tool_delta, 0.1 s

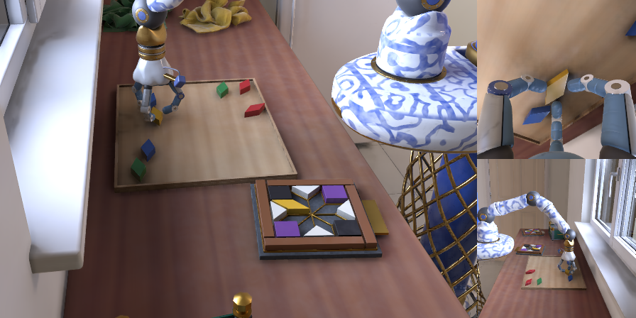R -182 646 1192, 0 100 -1, -95 -1 -32, 37, tips 0 -25 132, 24 13 132, -24 14 132. Base. Camera 667, 1 54 84, 100 -3 0

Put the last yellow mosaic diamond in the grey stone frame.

R500501503500500500493t500503500i496498500m504497500 B500500500
